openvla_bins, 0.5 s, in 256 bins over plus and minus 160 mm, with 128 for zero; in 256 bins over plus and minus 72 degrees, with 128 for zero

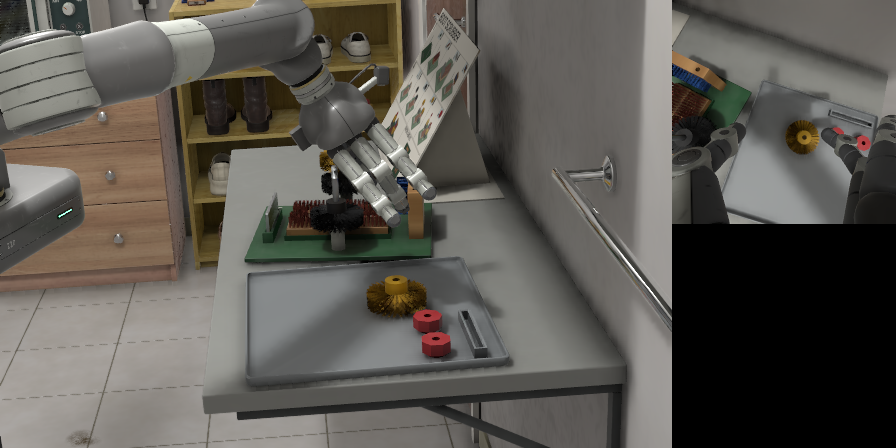R 66 -53 1623, 52 74 42, 32 28 -90, 103, tips 0 -64 176, 30 123 159, 0 62 178, -30 125 157. Camera 690, -5 -94 -35

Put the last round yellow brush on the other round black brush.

138 200 112 129 144 132 173 128 128 128 128 128 128 128 128 128 128 128 128
